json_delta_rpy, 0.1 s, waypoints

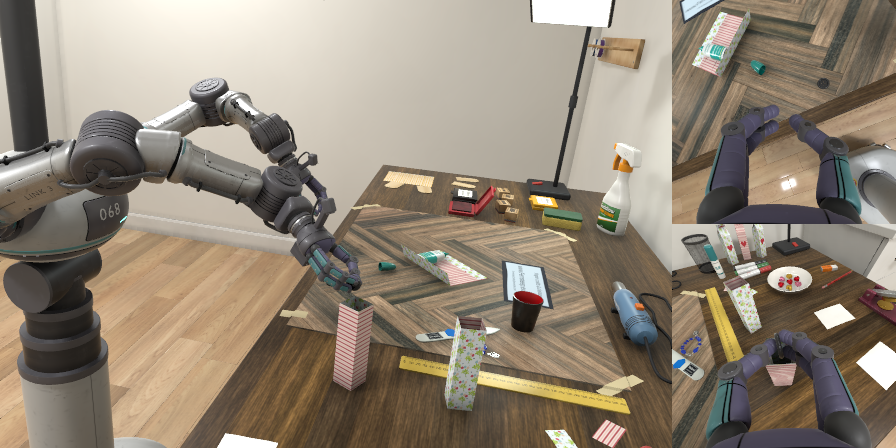R 549 -121 909, 77 -45 -46, -47 -88 6, 1, tips 0 -11 96, 8 1 97, -8 2 96. L 413 230 881, 64 -9 -76, -42 -87 -25, 8, tips 0 10 96, 8 -9 97, -8 -9 97. Camera 664 -774 1226, -20 92 -34, 97 23 7

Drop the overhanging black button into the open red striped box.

{"right": {"position": {"x": 6.5, "y": -3.4, "z": -8.2}, "rotation": {"roll": 0.2, "pitch": -0.4, "yaw": 0.0}, "grip": 0.00, "thumb": {"thumb_x": 0.0, "thumb_y": 3.7, "thumb_z": -1.5}, "index": {"index_x": 0.0, "index_y": -2.0, "index_z": -1.4}, "middle": {"middle_x": 0.0, "middle_y": -3.2, "middle_z": -1.9}}, "left": {"position": {"x": -0.1, "y": -0.5, "z": 0.3}, "rotation": {"roll": 0.2, "pitch": 0.0, "yaw": 0.1}, "grip": 0.11, "thumb": {"thumb_x": 0.0, "thumb_y": 1.1, "thumb_z": 0.5}, "index": {"index_x": 0.0, "index_y": 0.4, "index_z": 0.2}, "middle": {"middle_x": 0.0, "middle_y": 0.1, "middle_z": 0.0}}}
